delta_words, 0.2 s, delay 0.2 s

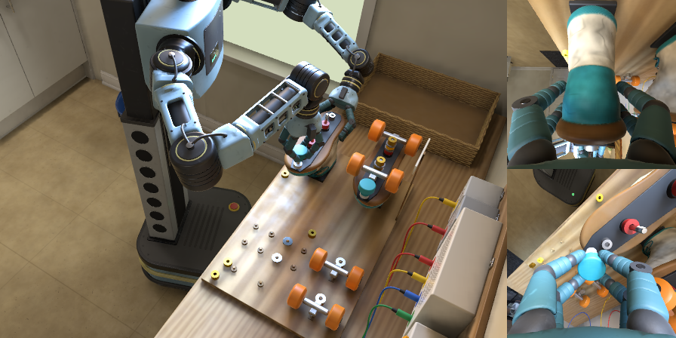R 136 863 825, 0 100 0, 94 0 34, 16, tips 19 -15 130, 19 17 131, -19 16 130, -19 -15 130. L 244 962 1005, -42 57 -70, 86 0 -51, 66, tips 19 41 131, 19 -41 131, -19 -42 131, -19 42 131. Base. Camera 1118, 2 75 66, 100 -2 0

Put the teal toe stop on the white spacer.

R down 5 tipaway 0 close 15t499515494i500475488m500476488r500523489 L right 0 tipaway 0 close 15t500471494i500544488m500544488r500456488 B500500500
